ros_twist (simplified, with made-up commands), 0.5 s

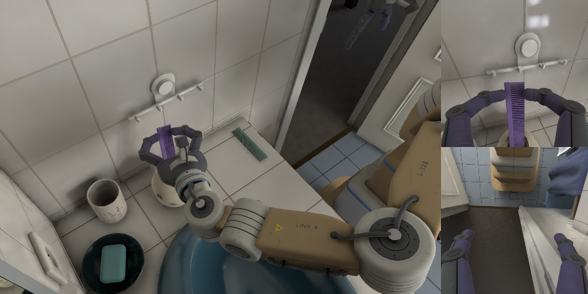R 346 16 220, 0 0 -100, 0 100 0, 126, tips 0 -74 146, 0 74 147. L 367 655 236, 95 -20 -22, -21 -98 -1, 24, tips 0 21 130, 0 -20 130. Camera -34 838 823, 43 -36 -83, -60 -80 4

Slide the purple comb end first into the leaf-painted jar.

right_twist: {linear: {x: 0.000, y: 0.000, z: 0.000}, angular: {x: 0.00, y: 0.00, z: 0.00}}
right_gripper: {position: 0.126}
right_thumb: {thumb_x: 0.000, thumb_y: 0.000, thumb_z: 0.000}
right_index: {index_x: 0.000, index_y: 0.000, index_z: 0.000}
left_twist: {linear: {x: -0.025, y: 0.006, z: -0.137}, angular: {x: -0.01, y: -0.06, z: 0.00}}
left_gripper: {position: 0.009}
left_thumb: {thumb_x: 0.000, thumb_y: 0.000, thumb_z: 0.000}
left_index: {index_x: 0.000, index_y: 0.000, index_z: 0.000}
